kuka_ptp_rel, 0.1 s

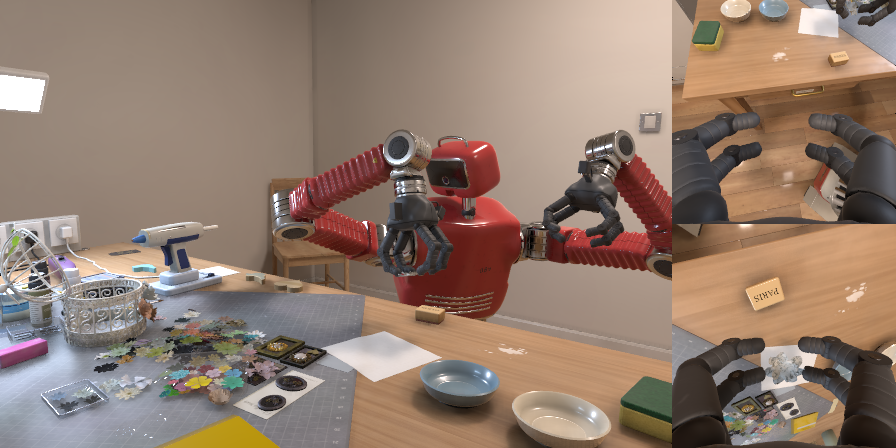R joints 148 50 -85 96 100 -103 14, 636 -280 96, 28 1 -96, 80 55 24, 32, tips 18 -26 130, 18 22 130, -18 27 131, -18 -29 130. L joints 120 29 -40 108 -91 99 -68, 592 53 147, 39 -55 -74, -82 -57 0, 48, tips 18 32 131, 18 -32 130, -18 -32 130, -18 32 130. Torso joints 48. Camera 1475 -532 331, -98 12 -16, 12 99 0

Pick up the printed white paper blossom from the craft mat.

R: PTP_REL {A1 -1.14, A2 -2.81, A3 -0.14, A4 -2.24, A5 1.88, A6 0.72, A7 -0.48}
R: GRIP(32.0)
L: PTP_REL {A1 -0.03, A2 0.05, A3 0.03, A4 0.03, A5 0.02, A6 -0.02, A7 -0.02}
L: GRIP(48.1)
